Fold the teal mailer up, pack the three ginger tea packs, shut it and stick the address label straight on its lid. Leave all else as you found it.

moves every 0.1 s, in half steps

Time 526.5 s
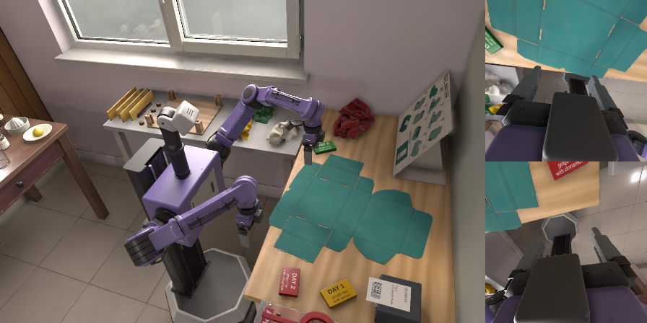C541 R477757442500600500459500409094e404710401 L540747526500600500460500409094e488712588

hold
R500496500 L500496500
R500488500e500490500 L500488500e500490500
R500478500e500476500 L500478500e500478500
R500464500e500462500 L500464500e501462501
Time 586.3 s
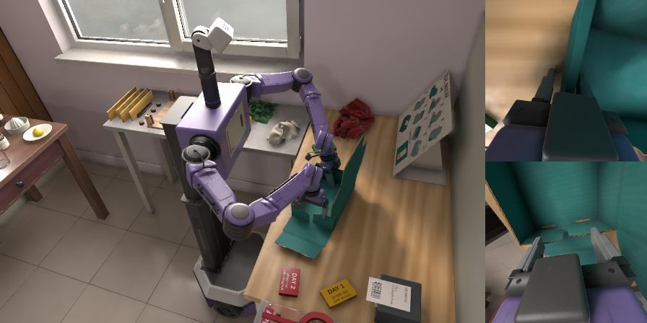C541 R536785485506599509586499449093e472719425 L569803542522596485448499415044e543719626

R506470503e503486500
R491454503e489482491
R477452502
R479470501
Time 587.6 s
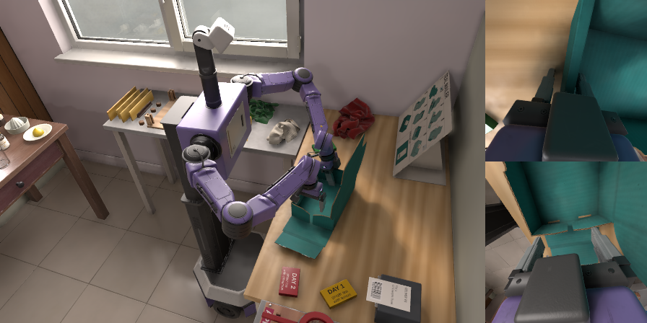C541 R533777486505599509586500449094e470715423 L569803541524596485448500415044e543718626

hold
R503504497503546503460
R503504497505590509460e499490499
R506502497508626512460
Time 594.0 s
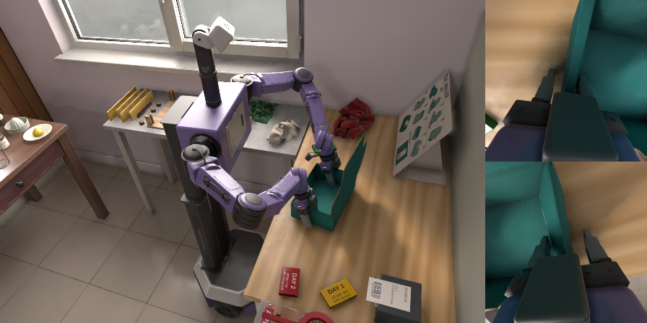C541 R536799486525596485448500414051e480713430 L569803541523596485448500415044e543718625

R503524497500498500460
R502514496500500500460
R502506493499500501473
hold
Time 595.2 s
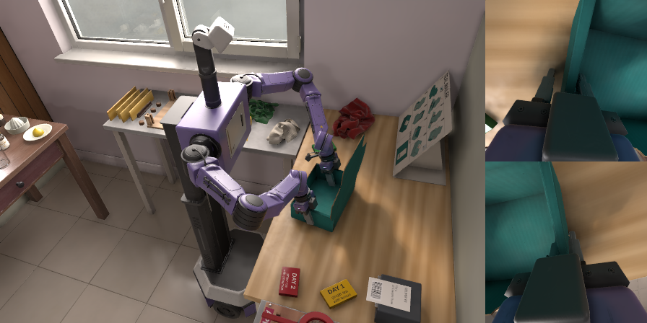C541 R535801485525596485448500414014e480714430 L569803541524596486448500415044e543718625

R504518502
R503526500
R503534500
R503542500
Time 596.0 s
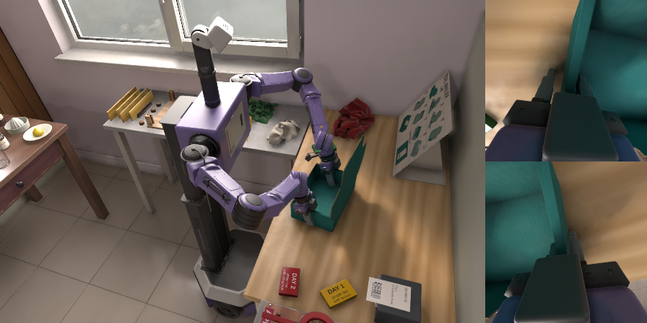C541 R535803485524596485448500415015e480715430 L569803541524596486448500415044e543718625

hold
hold
hold
hold
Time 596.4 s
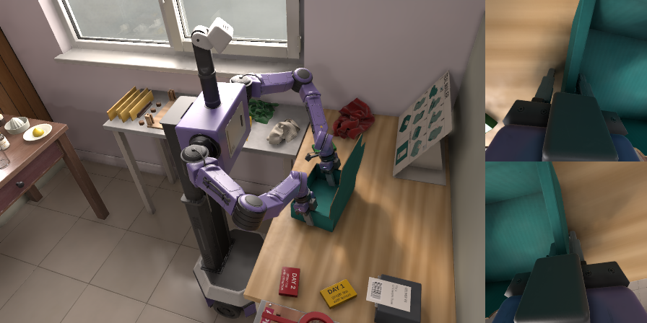C541 R535803485524596485448500415015e480715430 L569803541524596486448500415044e543718625

R504542499499500499529
R504546499
hold
hold
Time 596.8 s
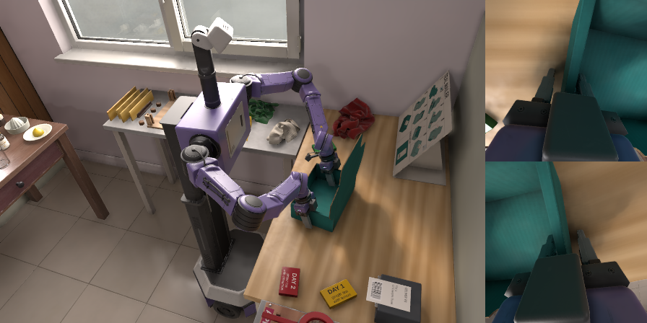C541 R535803485523596487448501414044e480716430 L569803541524596486448500415044e543718625

hold
R506496495493500496540 L504474502497500497540
R507452493493500496540e495474494 L504428502497500497540e496468523
R509408495493500493518e489452488 L507386502497500497532e493452534
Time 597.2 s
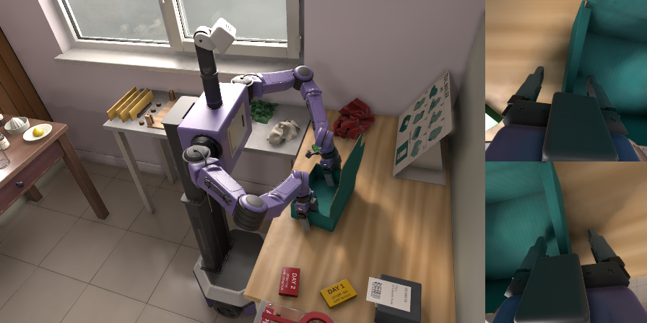C541 R536799485523596486449500414086e479714429 L570796541524596485448500414084e543716627

R503380497e484440485 L500374506499498499500e495446530
R493384496497496497500e478442485 L489394521500492500500e493454531
R490406490497492500500e475454485 L484426539501486504500
R493444484497486503500 L483466570501476510500
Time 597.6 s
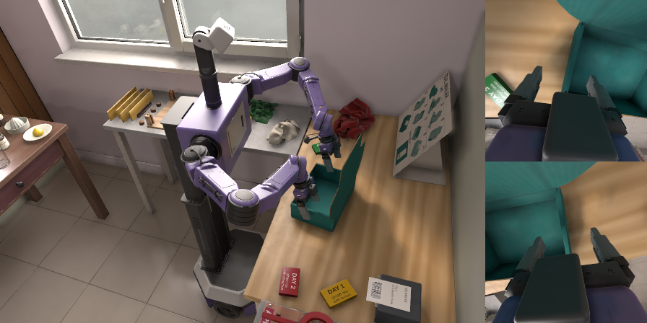C541 R535780484525596486451500413091e475704426 L568778546524596487453499412090e541708633

R494474479497482503500 L482492598502466514500
R487498471497474506500 L479508621504460519500
R479506462497464506500 L477514628504456519500e442506587
R473510454497458508500 L486518628504456519500e438510580
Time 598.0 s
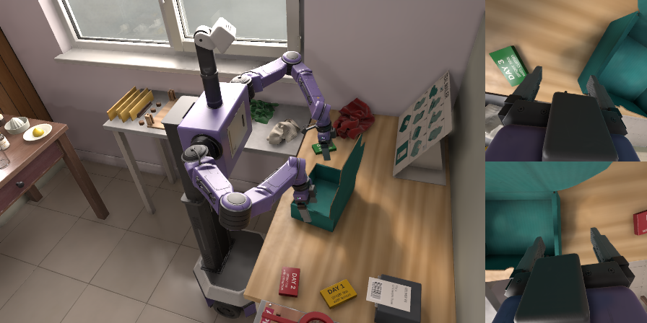C541 R533779478525596488467497406091e469703423 L565779566516598492476497403090e533706647

R472510449497456508500 L497524626505456517500e440512570
R475508447497456508500 L510528625506456519500e443510562
R476508448497456508500 L514532624505456520500
R475508450497456508500 L516536619504458519500
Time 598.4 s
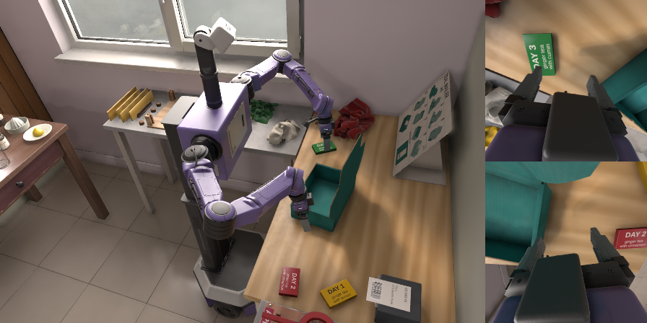C541 R528780469523597493494495400091e458706418 L566784588506600498503498400090e522708658

R473508451497458508500 L515542609504462516500
R472506449496458507500 L510552578502474511500
R474506448496456507500 L504558543503486506500
R475508447496456507500 L501544516
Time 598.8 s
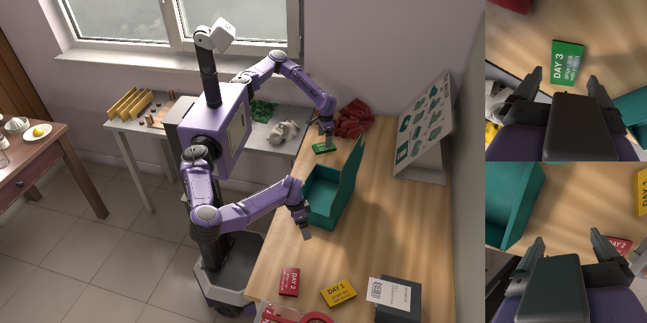C541 R523781460520598497521493403091e447707415 L568793601500600499518499402090e517710662

R475508444497456508500 L500522503503498500500
R474508445497456508500
R474508448497456508500 L500500500500500500500
R476508448497456508500 L500500500
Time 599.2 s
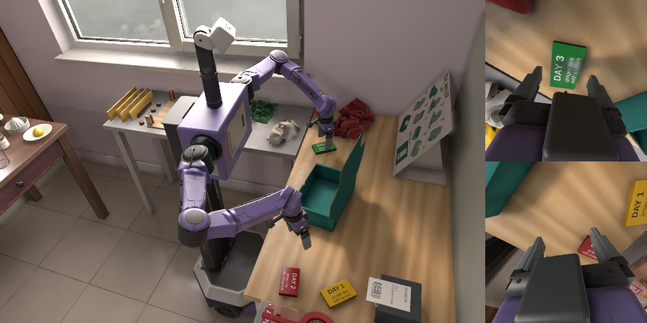C541 R519782451515599500547493412091e439708414 L568794601500600500518500402090e517710662

R478508447496456507500
R479508446496456507500
R479510446496456507500
R479510446497456508500
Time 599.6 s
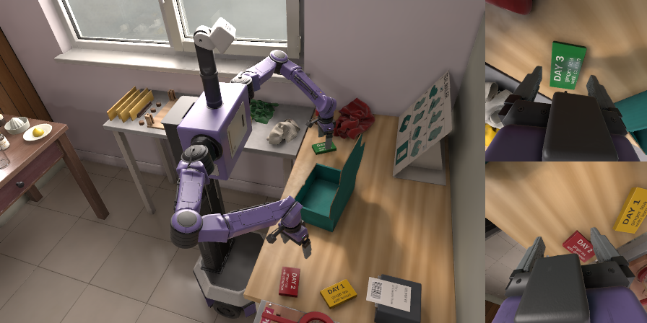C541 R515784441511599501570493428091e433708414 L568794601500600500518500402090e517710662

R476510445497456508500
R478508447497456508500
R476508445496456507500
R479508446496456507500
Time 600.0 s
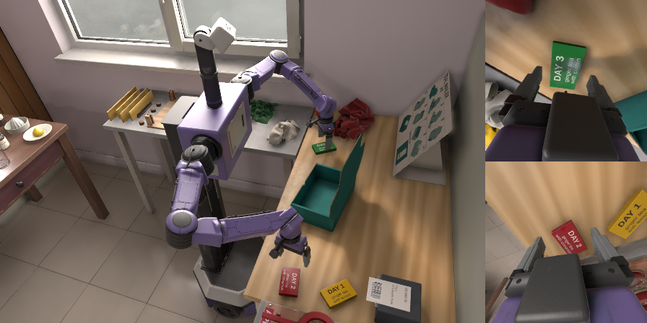C541 R511785431506600502587496450091e429709414 L568794601500600500518500402090e517710662

R478512444496458507500
R479516446497458508500
R479524451498460507500
R486538464497470506500
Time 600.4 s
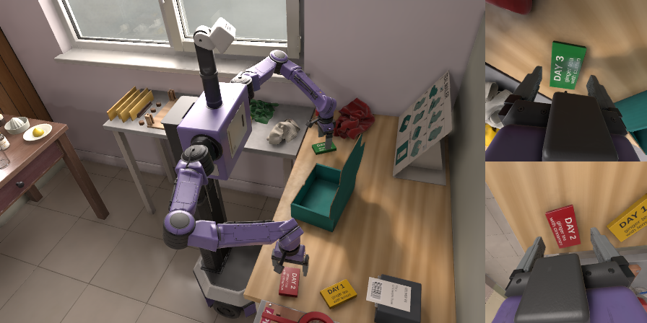C541 R507788422501600501597500474091e427709414 L568794601500600500518500402090e517710662

R491550478497482503500
R496540490
hold
hold
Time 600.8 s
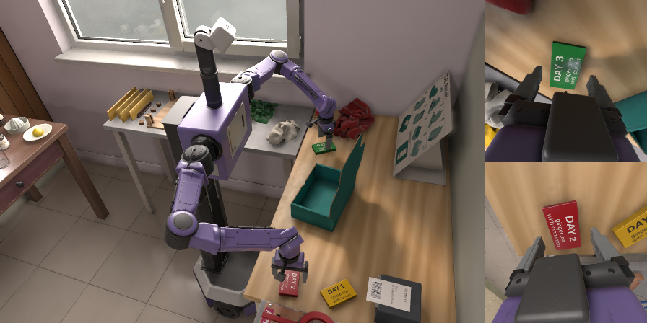C541 R507795420500600500598500479091e428710414 L568794601500600500518500402090e517710662

R499500501
hold
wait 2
R500498500 L499498501
R499496501 L497498503
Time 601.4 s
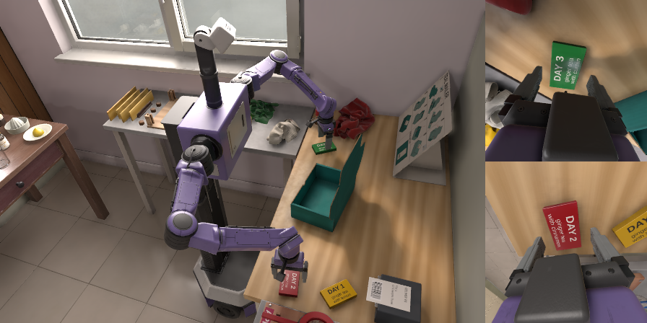C541 R507795420500600500598500479091e428710414 L568794601500600500518500402090e517710662

hold
hold
R499500501
hold
hold
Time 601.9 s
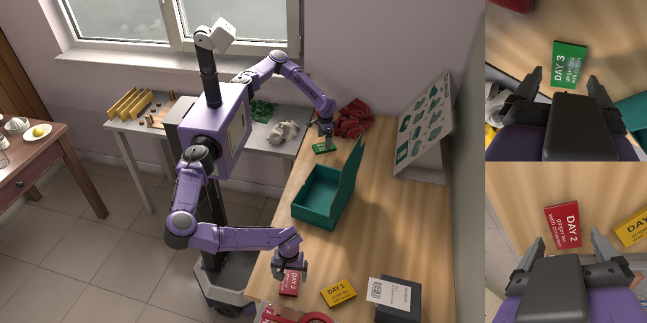C541 R506794420500600500598500479091e428710414 L567794602500600500518500402090e517710662

R499520501 L499520499500498500500
R498540504e511512500 L500540497500496500500
R498558504e520514501 L501556499
R500556503e520518501 L501556499
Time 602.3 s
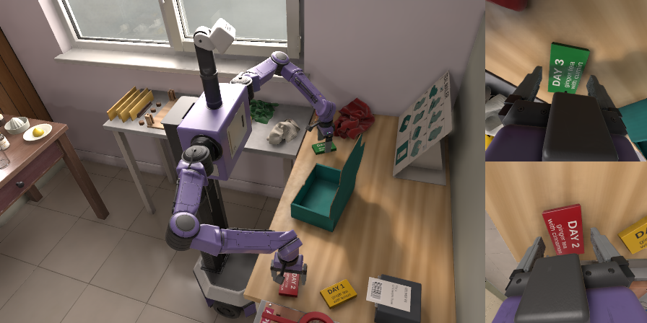C541 R506801421500600500598500479091e429712414 L567801601500600500520500402090e519712661

R501538501e513506499 L500538500
Re506504500
hold
hold
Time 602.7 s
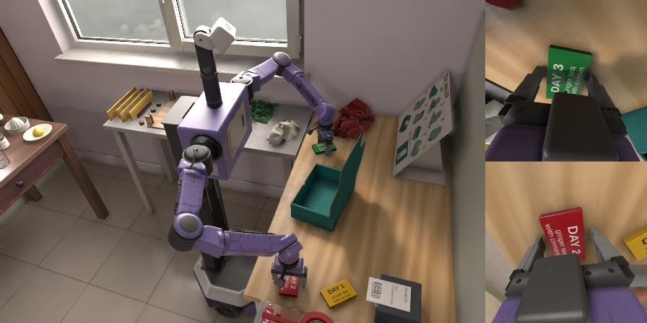C541 R506805421500600500598500479091e431713414 L567804601500600500520500402090e520712660

hold
R500500500500500500468 L500500500500500500469
hold
R500500500
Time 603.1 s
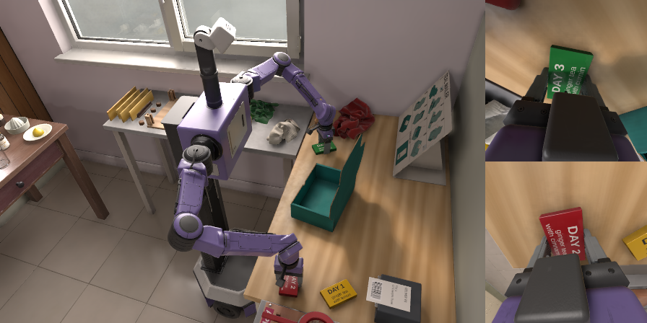C541 R506805421500600500598500479063e431713414 L567805601500600500520500402063e520712660

hold
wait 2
R501460501500504500500 L503460500500504500500
R503422509500506500500 L506426497500512500500
R512404530500508500500 L510416493500526500500
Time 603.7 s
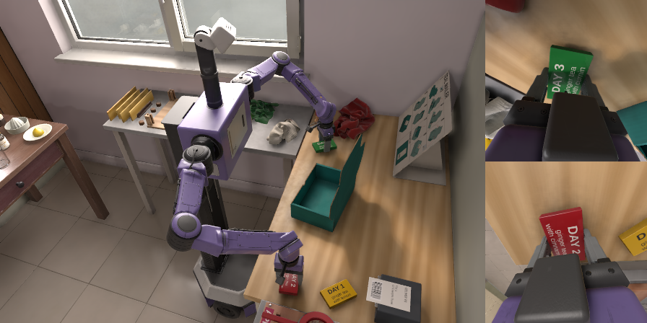C541 R507799421500600500597500477063e429712414 L568799601500600500517500402063e518711661

R519420559501510501500 L510438493500536500500
R532440585501510501500 L514464492500544500500
R542454601501510501500 L519476491500544500500e506500492
R544462609500510500500 L520484489501546501500e510506490
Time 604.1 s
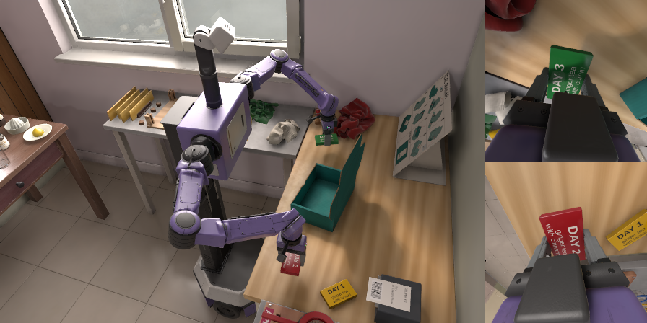C541 R511786434500600500596500471063e433709414 L570790600500600500493500400063e519709661

R543464613500510500500 L517484492501544501500e512504492
R543468613500510500500 L516486491500546500500
R544472612501508499500e587486512 L515486489499544499500
R547480612501510499500e594486519 L517490489500546500500
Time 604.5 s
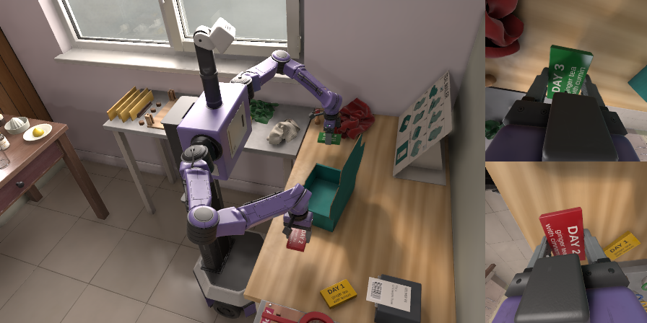C541 R519781454500600499594500465063e447706415 L573787598500600500465500406063e521710659

R551484614501510499500e598488526 L516490491500544500500
R554488614500510500500e608486536 L516490491500546500500
R556490612500510500500e607490545 L516490491500544500500
R557490611501510499500 L516490491500546500500
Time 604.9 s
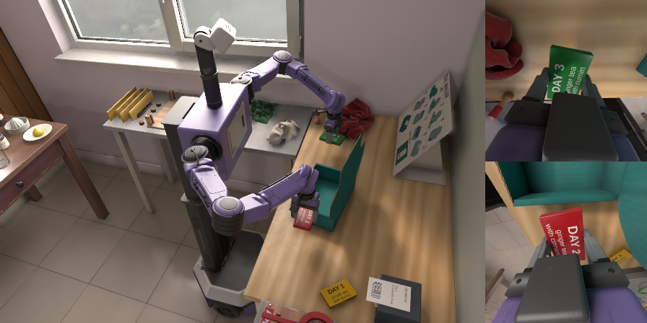C541 R528778474500600499591500460063e466704421 L576786596500600500441500420063e523709658

R560494608501510499500 L516492491500544500500
R564496607501510499500 L515490489500546500500
R566498606501508499500e593496580 L517488489500544500500
R566498606501508499500e585504582 L516490491500546500500
